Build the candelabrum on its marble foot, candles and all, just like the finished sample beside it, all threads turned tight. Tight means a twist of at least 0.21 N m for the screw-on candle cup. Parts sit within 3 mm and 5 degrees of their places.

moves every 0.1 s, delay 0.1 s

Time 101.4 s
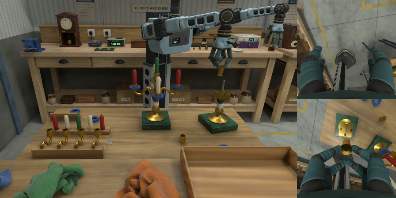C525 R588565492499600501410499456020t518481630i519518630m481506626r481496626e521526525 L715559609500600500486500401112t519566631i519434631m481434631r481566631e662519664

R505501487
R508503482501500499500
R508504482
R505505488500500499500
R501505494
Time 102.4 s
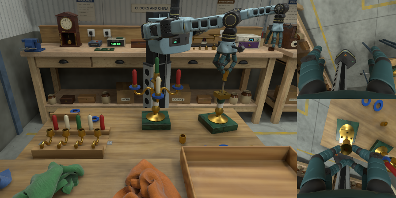C525 R592569485500600502410501456020t518481630i519518630m481506626r481496626e530527528 L715559610500600500486500401112t519566631i519434631m481434631r481566631e662519664

Ri499465480
hold
hold
hold
R498510501
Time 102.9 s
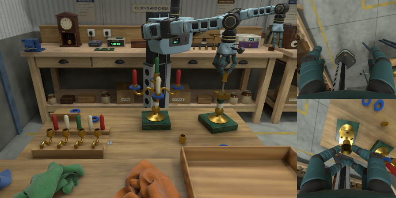C525 R592570485500600502410501456020t518481630i519518630m481506626r481496626e529528527 L715559609500600500486500401112t519566631i519434631m481434631r481566631e662519664

R498521501
R498532501
R498535501i499466480
R499529501i499466480
R499520500i499465480
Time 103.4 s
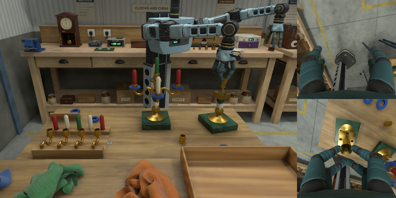C525 R592579486500600502410501456020t518481630i519518630m481506626r481496626e527532526 L715559609500600500486500401112t519566631i519434631m481434631r481566631e662519664

R499510500i499465480
Ri499465480
Ri499465480
Ri499465480
Ri499465480
Rt501516494i499473487m500485492r500514492
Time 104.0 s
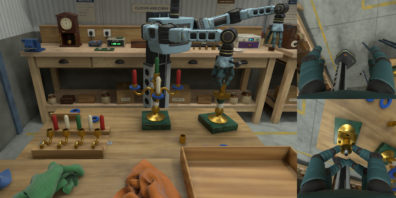C525 R592585486500600502410501456020t518481630i519518630m481506626r481496626e527534526 L715559610500600500486500401112t519566631i519434631m481434631r481566631e662519664

Rt500506499i500490497m500495498r500505498
Rt500499500i500501500m500501500r500499500
Rt500497500i500503500m500503500r500497500
Rt500495500i500504500m500505500r500495500
Rt500491500i500507500m500513502r500485503
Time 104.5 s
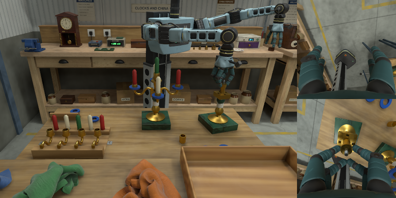C525 R592585485500600502410501456027t518478630i519521631m481509627r481493626e527534526 L715559609500600500486500401112t519566631i519434631m481434631r481566631e662519664

Rt500493500m500515503r500483503
Rt500498500i500504500m500513503r500485503
Rm500509502r500490502
Rt500501501
Rm500503501r500497501
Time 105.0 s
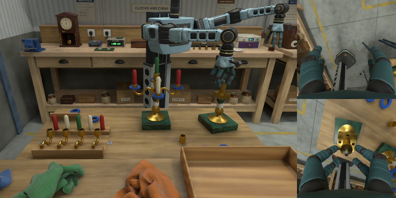C525 R592585486500600502410501456038t518473630i519527631m481524630r481475630e527534526 L715559610500600500486500401112t519566631i519434631m481434631r481566631e662519664

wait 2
R496490506
R493480510
R484469512
R474463512
R460460508
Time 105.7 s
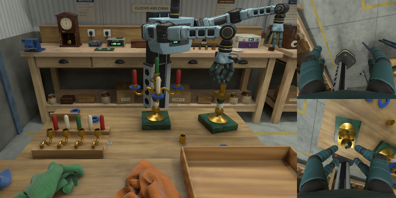C525 R589577488500600501410501456038t518473631i519527631m481527631r481474631e520531524 L715559610500600500486500401112t519566631i519434631m481434631r481566631e662519664

R449459504500500500500
R442463499
R442470495500500501500
R452478495500500501500
R466485497
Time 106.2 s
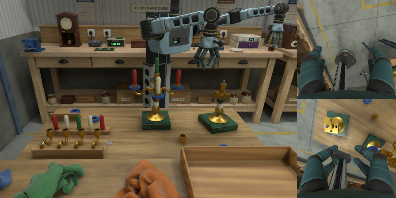C525 R568562489501600500410501456038t518473631i519527631m481527631r481474631e500527523 L714559610500600500486500401112t519566631i519434631m481434631r481566631e662519664

R481492500
hold
hold
hold
hold
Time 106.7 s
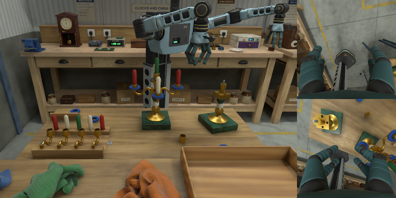C525 R561559488500600501410500456038t518473631i519527631m481527631r481474631e496526523 L715559609500600500486500401112t519566631i519434631m481434631r481566631e662519664

R498497501e501494501 L498497501
R498490501e501488501 L498490501e500491497
R499482500e501481500 L499482501e500483497
R499476501e502477500 L499476501e500476497
R499477501e502477500 L499477501e500477497
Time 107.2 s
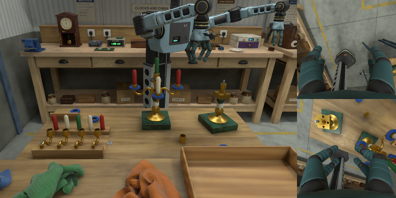C525 R561555488500600501410500456038t518473631i519527631m481527631r481474631e496523523 L715555609500600500486500401112t519566631i519434631m481434631r481566631e662516664

R499484501e501484500 L498484501e500484497
hold
hold
hold
hold
B504498495
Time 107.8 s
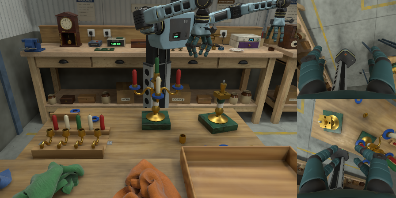C525 R561550488500600501410500456038t518473631i519527631m481527631r481474631e496516523 L714550609500600500486500401112t519566631i519434631m481434631r481566631e662510664

B512495486
B521492475
R499503495500500500500 L499500495 B528489465
B535485456
B541482448
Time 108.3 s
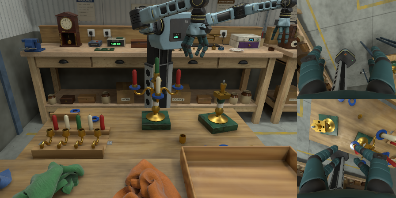C525 R552550477500600500407500464038t518473631i519527631m481527631r481474631e488517516 L714550585500600500478500403112t519566631i519434631m481434631r481566631e667510639

B546480443
B549479438
B551477436
B552477434
B552477435
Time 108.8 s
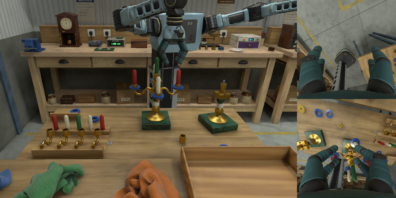C525 R521550451500600500401500485038t518473631i519527631m481527631r481474631e467517503 L703550521500600500457500410112t519566631i519434631m481434631r481566631e669510582

B550478437
B546480442
B541482448
B536485455
B529488464
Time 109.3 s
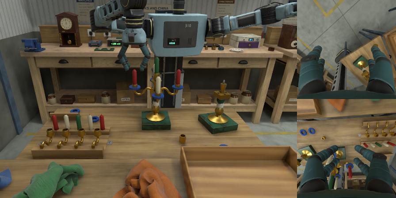C525 R488550434500600500400500505038t518473631i519527631m481527631r481474631e448516497 L681550466500600500440500420112t519566631i519434631m481434631r481566631e662510540

B521492473
B513495483
hold
hold
L500501503t500499500i500501500m500501500r500499500 B500500500
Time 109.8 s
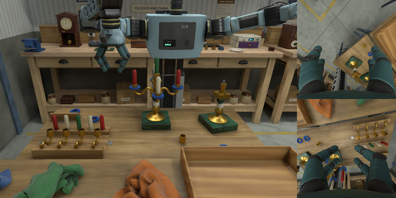C525 R473550429500600500401500514038t518473631i519527631m481527631r481474631e439516495 L668550444500600500433501426112t519566631i519434631m481434631r481566631e655510519

L494509500500497500500t500488500i500512500m500512500r500488500
L486519495500492500500
L476535491500484500500t500489500i500511500m500511500r500489500
L469547491500477500500t500489500i500511500m500511500r500490500
L463557491500468500500t500489500i500511500m500511500r500489500
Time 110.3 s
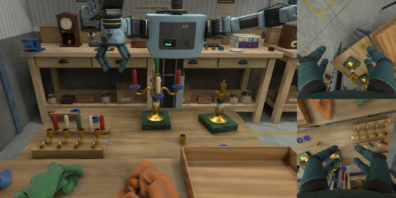C525 R473550429500600500401500514038t518473631i519527631m481527631r481474631e439517495 L663558442500600500443500418091t519553631i519446631m481446631r481554631e656513518

L459561491499461500500t500489500i500511500m500511500r500489500
L457564490499455501500t500489500i500511500m500511500r500489500
L456564489499451501500t500490500i500511500m500511500r500489500e488514480
L456565489499450501500t500496500i500509500m500509500r500491500e484516476
L457564489499450500500t500496500i500504500m500504500r500496500
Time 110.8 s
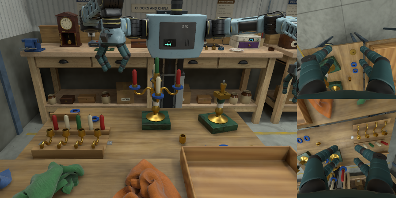C525 R474550429500600500401500514038t518473631i519527631m481527631r481474631e439516495 L647583438500600501494501400062t519538631i519460632m481460632r481540632e654519514

L456564490499451501500t500497499i500504499m500504499r500496499
L457564489499453501500t500488498i500516497m500516497r500484497
L458562490499456501500t500496499i500507499m500507499r500493499
L461557490499461500500t500502500i500498500m500498500r500502500
L468545492499469500500t500506501r500507501
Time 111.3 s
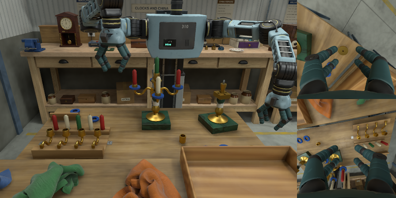C525 R473550429500600500401500514038t518473631i519527631m481527631r481474631e439517495 L629611432500600501562501422039t519528630i519473630m481473630r481527630e644528502

L477532494499478500500
L488518498499488500500
L495507500
hold
hold
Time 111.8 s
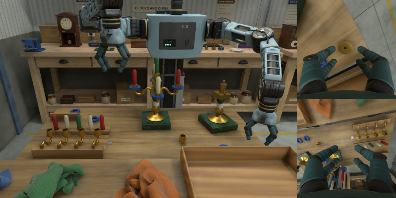C525 R473550429500600500401500514038t518473631i519527631m481527631r481474631e439517495 L619625430500600500583500445052t519534631i519466631m481466631r481533631e636536497

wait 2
L498508501
L497517502
L497528502
L498532502
L499528501
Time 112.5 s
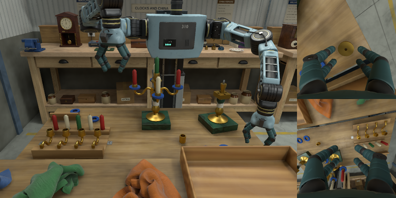C525 R473550429500600500401500514038t518473631i519527631m481527631r481474631e439517495 L619630430500600500583500445052t519534631i519466631m481466631r481534631e634539496

L499520501
L500511501
hold
Lt500495500i500505500m500505500r500495500
hold
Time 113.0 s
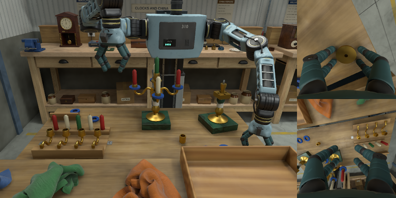C525 R473550429500600500401500514038t518473631i519527631m481527631r481474631e439516495 L618638429500600500583500445052t519534631i519466631m481466631r481533631e630545495

hold
Lt500495500i500505500m500505500r500495500
Lt500495500i500505500m500505500r500495500
Lt500495500r500495500
Lt500495500i500505500m500505500r500495500
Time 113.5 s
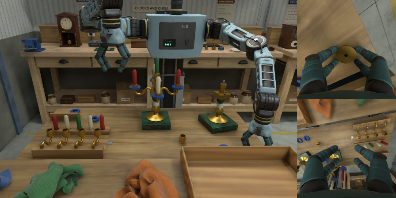C525 R473550429500600500401500514038t518473631i519527631m481527631r481474631e439517495 L618638429500600500583500445041t519528631i519471631m481471631r481527631e630545495

L500502502t500495500i500500501m500505500r500495500
Lt500498500r500500499
Lt500498499i500504499m500503499r500497499
Lt500495498i500509498m500508498r500492498
Lt500492498i500513497m500512497r500487497
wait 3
L501497502
L501490502
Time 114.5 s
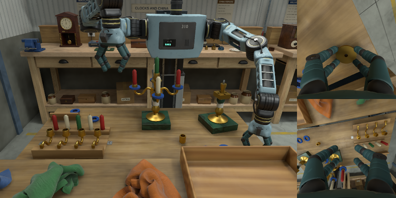C525 R473550429500600500401500514038t518473631i519527631m481527631r481474631e439517495 L618638429500600500583500445036t519524631i519473631m481475631r481524631e630545495

L499474505499499500500
L496456509499498500500
L491442520500496500500e527454511
L485435531500495500500e529452516
L480434541501493500500e529453522
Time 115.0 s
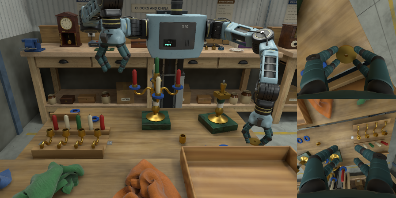C525 R473550429500600500401500514038t518473631i519527631m481527631r481474631e439517495 L617626432500600499584499446036t519525631i519473631m481475631r481524631e637535498

L476436546501491501500e527459526
L474439548501490501500
L472439548501489501500
L472437546501488500500
L472436543501488500500
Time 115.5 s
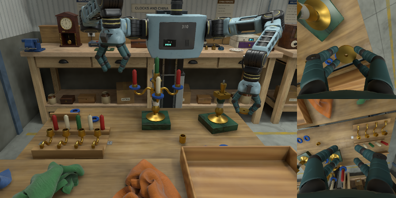C525 R473550429500600500401500514038t518473631i519527631m481527631r481474631e439517495 L607599450500600498591499458036t519525631i519473631m481475631r481524631e649516509

L474441545501488500500
L476450547502489501500e506478519
L482464543502491501500
L488477534501494500500
L494489521501497500500
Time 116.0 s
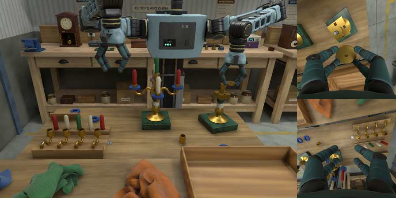C525 R473550429500600500401500514038t518473631i519527631m481527631r481474631e439516494 L595575469500600498597500474036t519525631i519473631m481475631r481524631e654506519

hold
hold
hold
hold
L500500509501500500500
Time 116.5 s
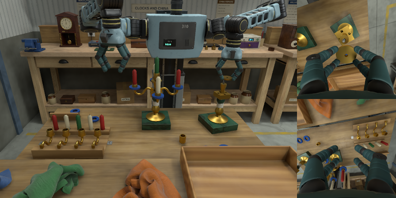C525 R473550429500600500401500514038t518473631i519527631m481527631r481474631e439516494 L594573474500600499597500477036t519525631i519473631m481475631r481524631e654505521

L500501517
L500503522501500499500
L500503522501500499500
L500504515
L500505508
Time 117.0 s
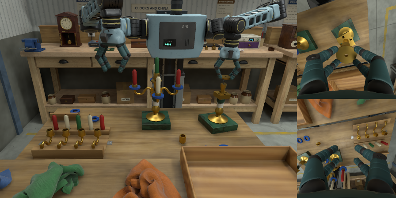C525 R473550429500600500401500514038t518473631i519527631m481527631r481474631e439516495 L594574480500600500597500477036t519525631i519473631m481475631r481524631e656506523

L500506503501500500500
L500506501
L500506501
L500505501
hold
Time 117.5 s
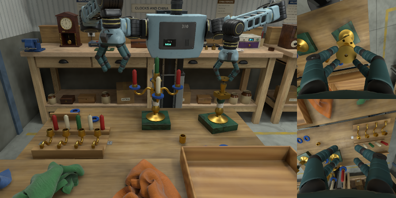C525 R473550429500600500401500514038t518473631i519527631m481527631r481474631e439516494 L594577482501600501597500477036t519525631i519473631m481475631r481524631e656507523

L500501501
hold
hold
hold
L500503502
L500507502
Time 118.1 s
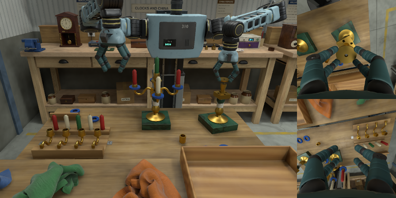C525 R473550429500600500401500514038t518473631i519527631m481527631r481474631e439516494 L594577482500600501597500477036t519525631i519473631m481476631r481524631e656507523

L500509502
L500508501
hold
hold
hold
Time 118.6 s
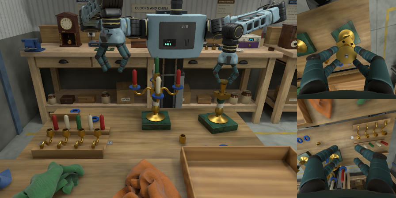C525 R473550429500600500401500514038t518473631i519527631m481527631r481474631e439516494 L594580482501600501597500477036t519525631i519473631m481476630r481524631e656508522

hold
L500499502
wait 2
Lt500497499i500506499m500505499r500495499
Lt500499500i500501500m500499500r500501500
Lt500502500i500498500m500498500r500502500
Lt500504500i500496500m500496500r500504500
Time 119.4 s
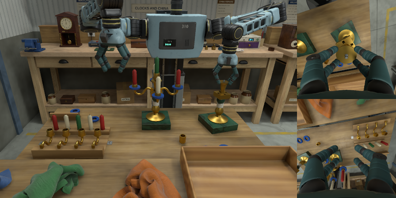C525 R473550429500600500401500514038t518473631i519527631m481527631r481474631e439516495 L594581482500600501597500477037t519525631i519473631m481475631r481525631e656508522

Lt500507500i500493500m500493500r500507500
Lt499507500m500492500r500508500
Lt499504500i500498500m500495500r500505500
hold
hold
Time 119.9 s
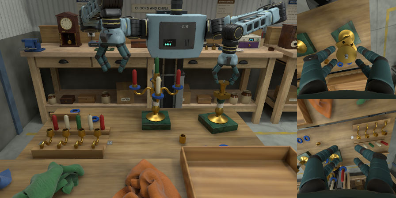C525 R473550429500600500401500514038t518473631i519527631m481527631r481474631e439516494 L594581482500600501597500477051t518533631i519467631m481467631r481533631e656508522

hold
L500491501
L500483501
L496477496
L491478489500499500500t500494500i500506500m500506500r500494500
L481488476500498500500t500488500i500512500m500512500r500488500e477485477
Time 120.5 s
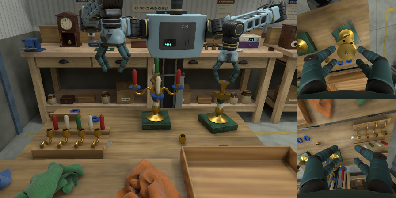C525 R473550429500600500401500514038t518473631i519527631m481527631r481474631e439516494 L593576482500600501597500477050t518533631i519467631m481467631r481533631e656507522

L471499464500497500500t500488500i500512500r500488500
L462514455499496500500t500496499i500507499m500506499r500494499
L457527451499496500500t500487496i500522493m500521493r500479493
L457541454499495501500t500496499i500507498m500506499r500494499
L460551460499495501500t500486496i500520492m500519493r500480493
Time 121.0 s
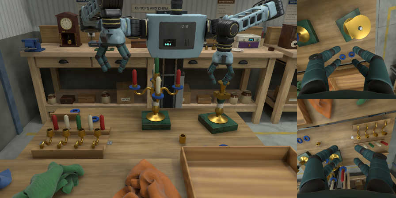C525 R473550429500600500401500514038t518473631i519527631m481527631r481474631e439516494 L581577466501600502598499481024t518520630i519481630m481480630r481519630e642503507

L463559469498494501500t500505502i500492503m500493503r500508503
L464564477498494501500
L461565482498495501500t500508503
L458563483498496501500m500494502r500506502
L455557483498496501500
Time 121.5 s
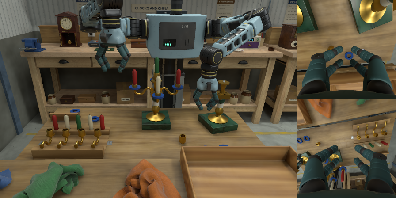C525 R473550429500600500401500514038t518473631i519527631m481527631r481474631e439516495 L564602451501600502599500489021t518519630i519483630m481483630r481518630e621516491

L455549483
L461537486498498501500
L471525490
L484514495498499500500
hold
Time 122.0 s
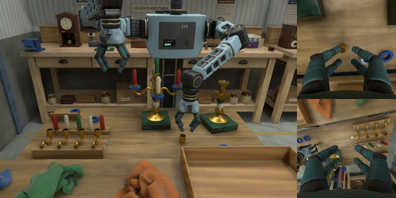C525 R473550429500600500401500514038t518473631i519527631m481527631r481474631e439516495 L545623444500600501600500493024t518520631i519481631m481480631r481520631e598534487

hold
hold
hold
L500512501
L499524501499500501500
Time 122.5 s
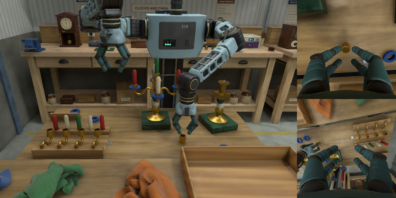C525 R473550429500600500401500514038t518473631i519527631m481527631r481474631e439516495 L544624443500600500600500494024t518520631i519481631m481480631r481520631e597535487

L499529502
L499525501
L500515502
hold
hold
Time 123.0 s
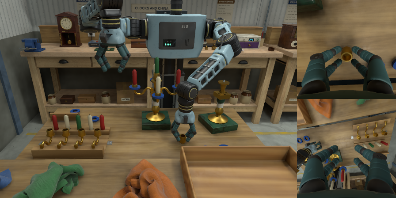C525 R473550429500600500401500514038t518473631i519527631m481527631r481474631e439516495 L543634443500600500600500494024t518520631i519481631m481480631r481520631e594541488

L501500501t500495500i500505500m500504500r500495500
hold
Lt500495500m500504500r500495500
Lt500495500i500505500m500504500r500495500
Lt500495500i500505500m500504500r500495500
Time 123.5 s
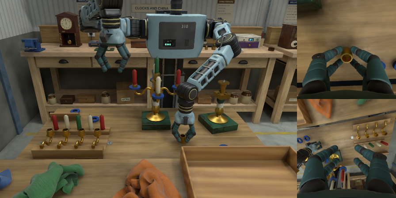C525 R473550429500600500401500514038t518473631i519527631m481527631r481474631e439516495 L543634443500600500600500494015t518515631i519485631m481484631r481516631e594542488

Lt500495500m500504500r500495500
Lt501500500i500502500m500504500r500495500
Li500499500m500504500r500495500
Lt500502500m500504500r500495500
Lm500505500r500494500
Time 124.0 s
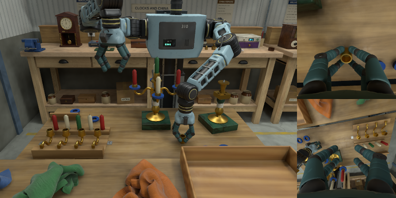C525 R473550429500600500401500514038t518473631i519527631m481527631r481474631e439516495 L543634443500600500600500494009t519512631i519488631m481489631r481509631e594542488

Lt500497499i500505498m500503498r500496498
Lt500492497i500511496m500508496r500491495
Lt500491497i500513495m500510495r500490494
Lt500493497m500509496
hold
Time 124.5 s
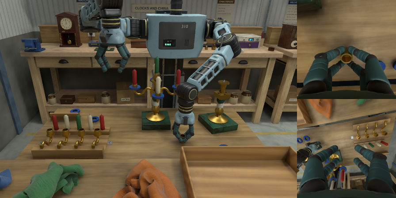C525 R473550429500600500401500514038t518473631i519527631m481527631r481474631e439516495 L543634443500600500600500494004t519510630i519490630m481492630r481506630e594542488

Li500510496m500509496
Lr500491496
hold
L501498501
L501494501
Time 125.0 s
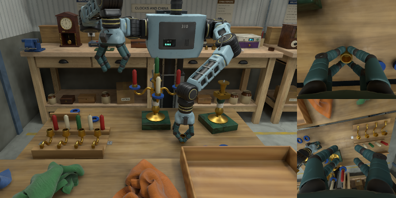C525 R473550429500600500401500514038t518473631i519527631m481527631r481474631e439516495 L543634443500600500600500494002t519509630i519491630m481493630r481506630e594542488

L502487502
L504474503
L508461504
L518448509500499500500
L528441514501498500500t499493497i500512495m500511495r500488494e539453501
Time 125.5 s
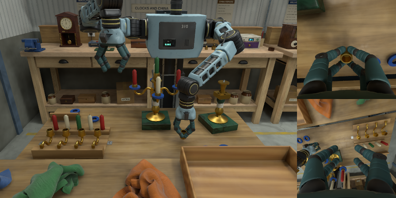C525 R473550429500600500401500514038t518473631i519527631m481527631r481474631e439516495 L544627444500600499600500494002t519509630i519491630m481493630r481506630e598536487

L540440519501497500500t499492497i500514494m500512494r500487493
L547443522501497500500m500513494r500486493
L550446524501496500500
L551447525501496500500i500513494
L549446525502495500500
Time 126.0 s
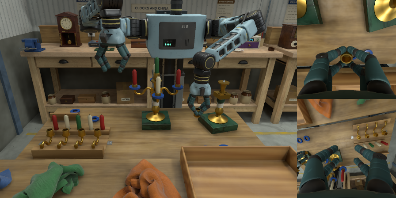C525 R473550429500600500401500514038t518473631i519527631m481527631r481474631e439516495 L560602451499600499600501498000t519508630i519492630m481493630r481505630e619516491

L546444524502494500500
L544443526502494500500
L543445528501494500500
L544454533501495500500
L544465535501495500500
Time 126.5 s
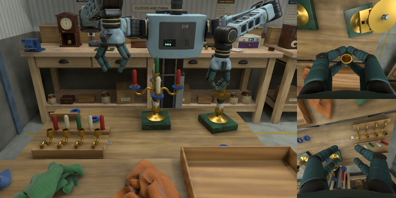C525 R473550429500600500401500514038t518473631i519527631m481527631r481474631e439516495 L580578462498600499600502506000t519508630i519493630m481493630r481505630e641504507

L537479532
L527490525501497500500e522503528
L515497515
L507499507501499499500
hold
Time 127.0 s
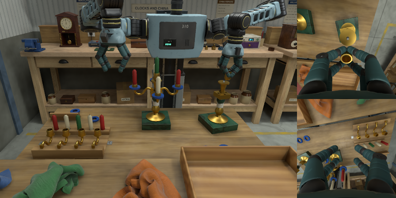C525 R474550429500600500401500514038t518473631i519527631m481527631r481474631e439516494 L595569474497600499599503512000t519508630i519493630m481493630r481505630e655504522

L500499501
hold
L500499503
L499501509500495500500
L498502515500490499500
